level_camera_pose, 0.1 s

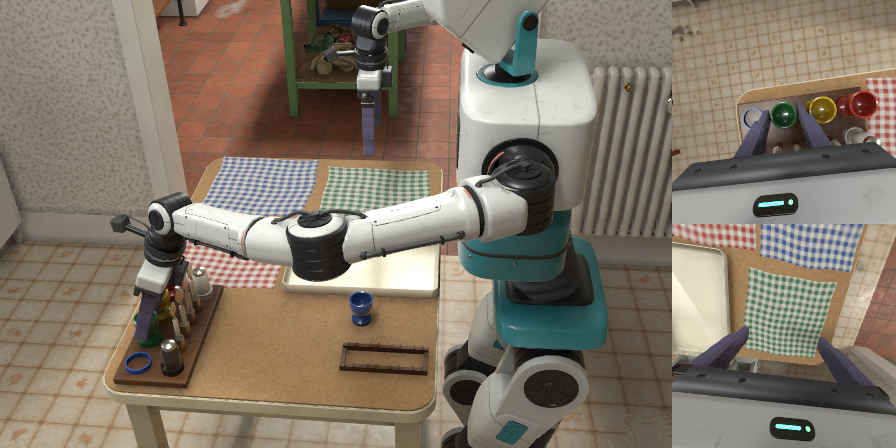R 43 848 1542, 0 100 0, 14 0 99, 128. L -389 955 1067, -34 94 5, 12 0 99, 51. Base. Camera 1017, -3 58 82, 100 5 0
R511712635500600500514500599128 L403739517466594505512500599051 B500500500

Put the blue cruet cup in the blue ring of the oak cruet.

L403737517
